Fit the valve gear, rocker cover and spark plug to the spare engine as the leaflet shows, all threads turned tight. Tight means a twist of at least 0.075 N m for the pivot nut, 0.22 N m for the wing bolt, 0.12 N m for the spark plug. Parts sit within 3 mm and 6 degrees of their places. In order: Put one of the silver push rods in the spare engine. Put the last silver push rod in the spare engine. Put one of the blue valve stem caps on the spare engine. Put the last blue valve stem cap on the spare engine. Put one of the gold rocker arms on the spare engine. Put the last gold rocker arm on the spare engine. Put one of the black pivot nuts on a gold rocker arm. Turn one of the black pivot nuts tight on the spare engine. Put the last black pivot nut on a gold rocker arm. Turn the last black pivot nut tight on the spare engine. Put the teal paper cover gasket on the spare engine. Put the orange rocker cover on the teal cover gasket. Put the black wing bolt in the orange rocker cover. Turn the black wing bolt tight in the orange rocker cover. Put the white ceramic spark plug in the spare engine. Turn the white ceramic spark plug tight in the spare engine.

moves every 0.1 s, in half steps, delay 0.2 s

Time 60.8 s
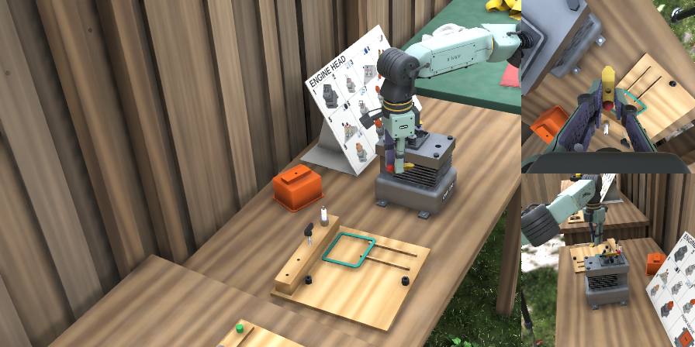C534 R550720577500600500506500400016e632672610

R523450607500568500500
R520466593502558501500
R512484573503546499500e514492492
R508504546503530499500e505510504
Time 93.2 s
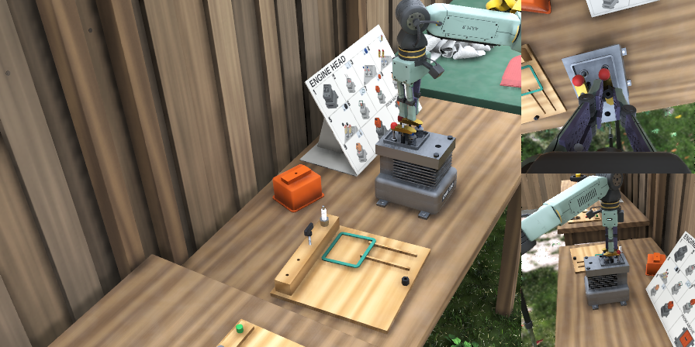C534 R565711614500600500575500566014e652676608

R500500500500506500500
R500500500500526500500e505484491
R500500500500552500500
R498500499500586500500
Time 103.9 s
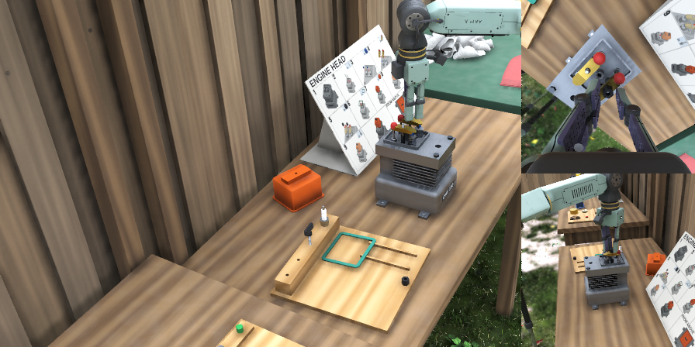C534 R566710615500600500482500598023e654663601

R485490434500446500500e487512510
R480512408500426500500e479524520
R475532392500414500500e470534527
R474542385500408500500
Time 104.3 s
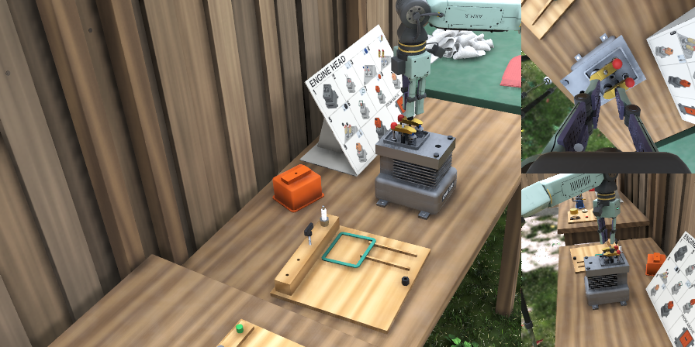C534 R564705607500600500460500592023e652663602

R474550385498408499500
R473554382498406499500
R474558385498408499500e422540525
R474560385498408499500e412544524
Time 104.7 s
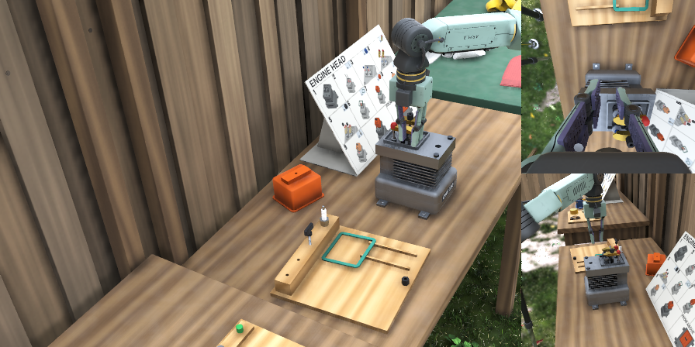C534 R558713584500600501413499550023e644669607

R474562389500410500500e404542516
R476564390500412500500e396538507
R475566392497414501500e393540499
R475570392497414501500e386544490
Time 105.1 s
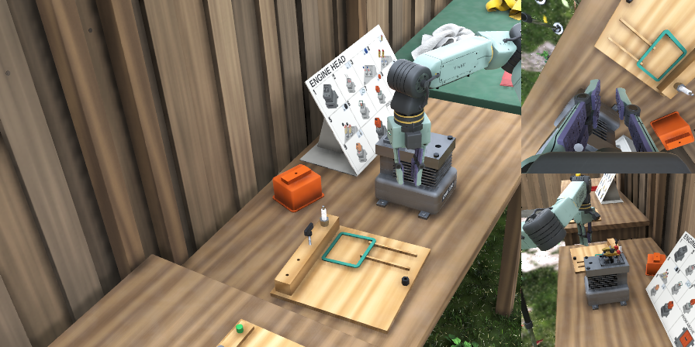C534 R553725560500600501401500486023e626677611

R477572394498414499500
R476574396500416500500
R480568408499428502500
R484562425497442501500
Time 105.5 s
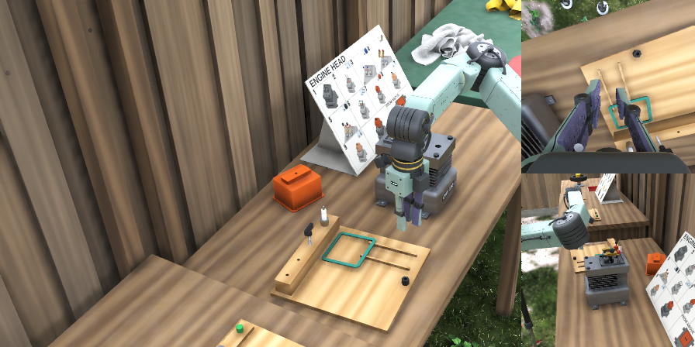C534 R548740538500600500428501431023e602685609

R489548451497460501500
R492534476499478502500
R497516490
R499506497
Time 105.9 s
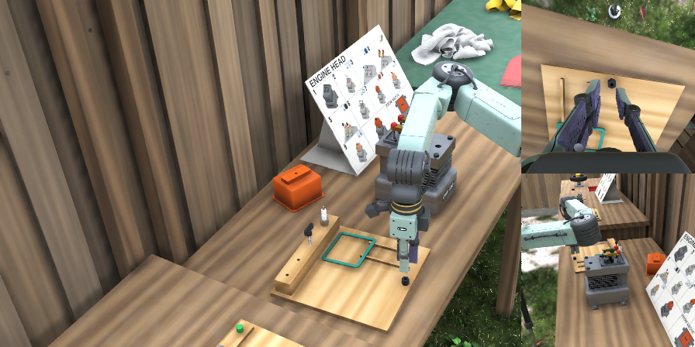C534 R545753522500600500464500407023e585692603

hold
hold
R499506502
R501514503
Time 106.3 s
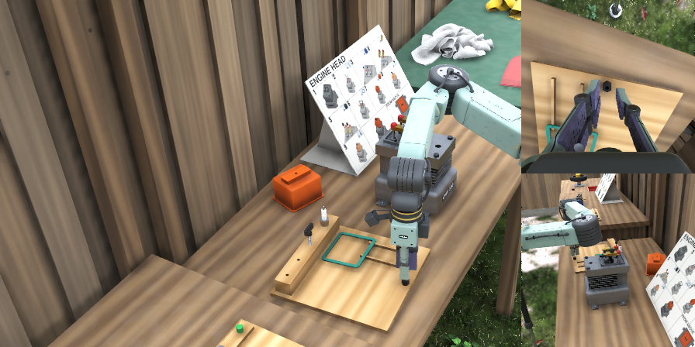C534 R544755521500600500468500405023e583693602

R501522503
R501526503
R500524500
R500518500
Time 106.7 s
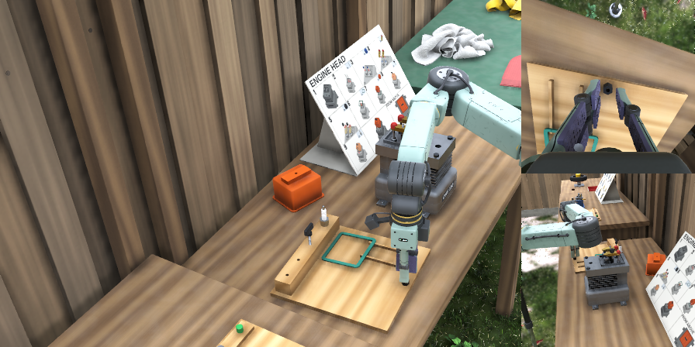C534 R544758521500600500467500405023e583694603

hold
hold
hold
R500500500500500500477
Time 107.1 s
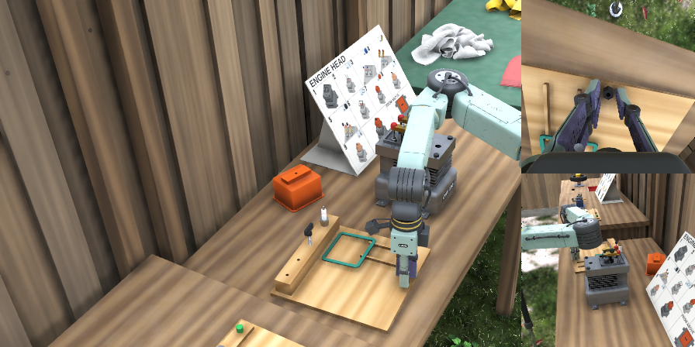C534 R544761521500600500467500406023e583696603

hold
hold
hold
hold
hold
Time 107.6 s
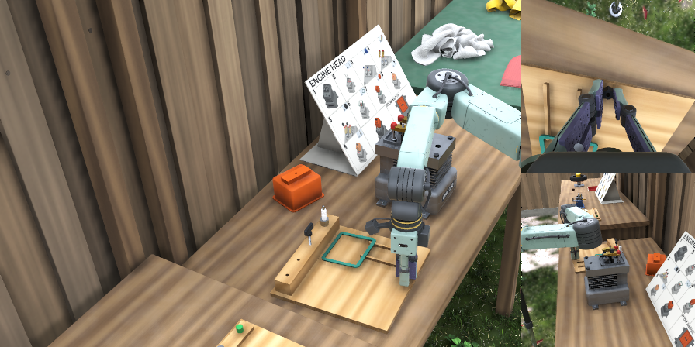C534 R544761521500600500467500406014e583696603

R501494503500498500500
R502482507500494500500e509500505
R503464520500478500500e523496513
R507450543500458500500e546492524
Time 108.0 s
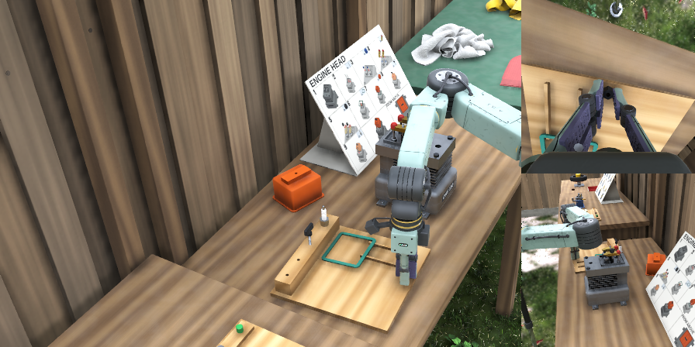C534 R544760522500600500468500405014e583695603

R512438569501436498500e567492532
R516432586501418498500e581502535
R516428596501406498500e589510536
R517424605500398500500e587518529
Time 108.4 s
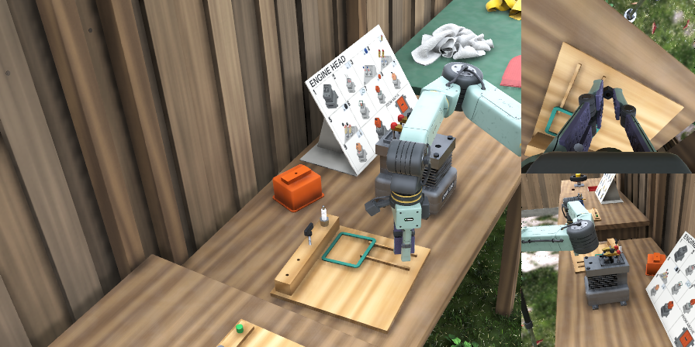C534 R546749532500600500502500400014e592694608

R519428606503398499500e577522523
R518430608503394499500
R518434608503394499500
R518438603503400499500e561498509
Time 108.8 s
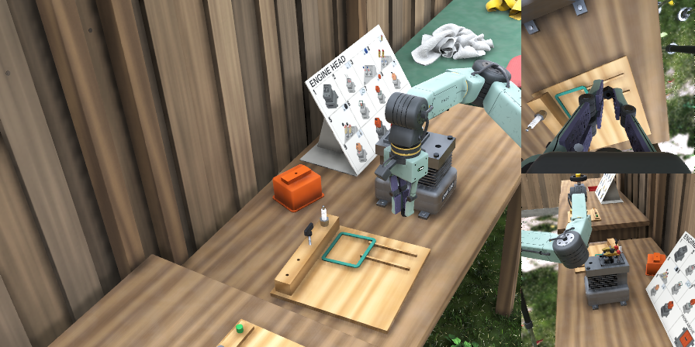C534 R550734553499600500568500426014e610698614

R516440603503402499500e555488506
R517442601503402499500e549480502
R516444603500400500500e556466498
R516448603500400500500e560450493
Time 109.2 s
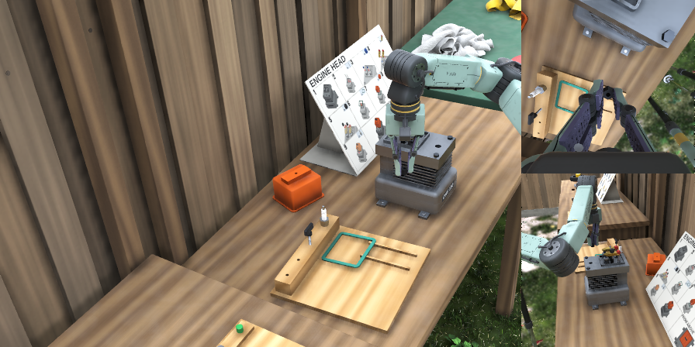C534 R554721575500600500599500489014e623699616

R517448599502404501500e553448490
R515460589502412501500e548444486
R512470580502422501500e545440483
R508486557502444501500e536450484
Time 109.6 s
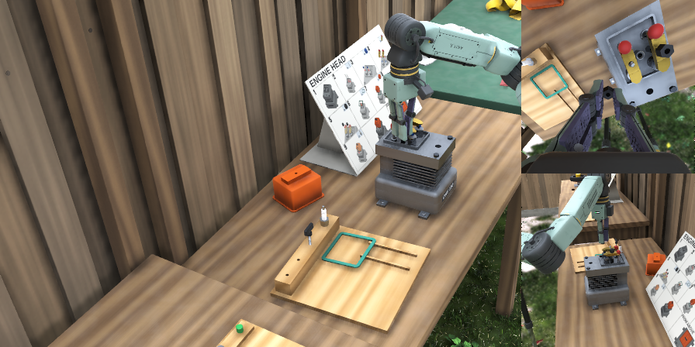C534 R557710595500600499583501555014e635691615

R505500532502466501500e524466488
R502506516502482501500e516482493
hold
hold
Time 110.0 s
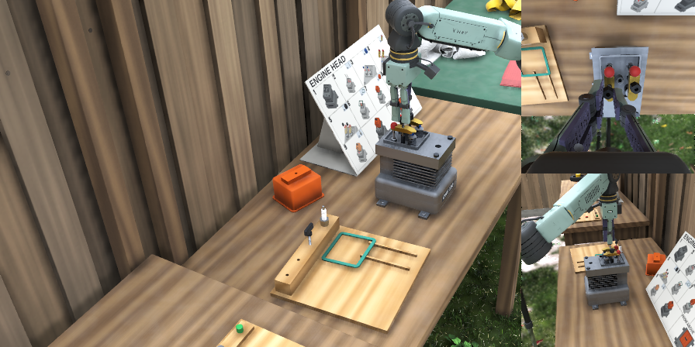C534 R559708606500600499559500581014e642681612

hold
hold
R500504500e503492497
R500508500e507486494
R500510500e509484493
